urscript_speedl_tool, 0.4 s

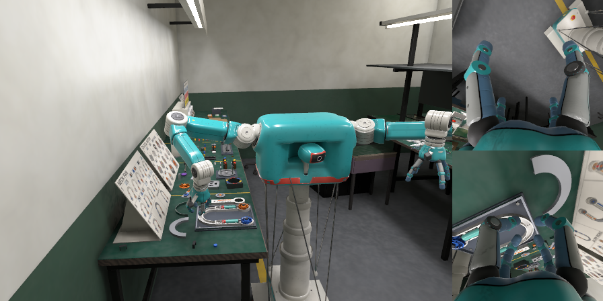R -132 617 1164, -15 94 31, -42 -35 84, 35, tips 0 -24 123, 24 0 123, 0 24 123, -24 0 123. L 728 444 1041, 0 100 0, -100 0 -4, 126, tips 0 73 123, 73 0 123, 0 -73 123, -73 0 123. Base. Camera 1516, -1 30 96, 100 2 0

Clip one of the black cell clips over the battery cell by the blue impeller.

speedl(in_tool([0.000, -0.001, 0.000, 0.00, 0.00, 0.00]), a=5) # right
rq_move(184) # right
set_thumb([0.000, 0.000, 0.000]) # right
set_index([0.000, 0.000, 0.000]) # right
set_middle([0.000, 0.000, 0.000]) # right
set_ring([0.000, 0.000, 0.000]) # right
speedl(in_tool([0.000, 0.000, 0.000, 0.00, 0.00, 0.00]), a=5) # left
rq_move(0) # left
set_thumb([0.000, 0.000, 0.000]) # left
set_index([0.000, 0.000, 0.000]) # left
set_middle([0.000, 0.000, 0.000]) # left
set_ring([0.000, 0.000, 0.000]) # left
set_base([0.284, 0.000, 0.016])
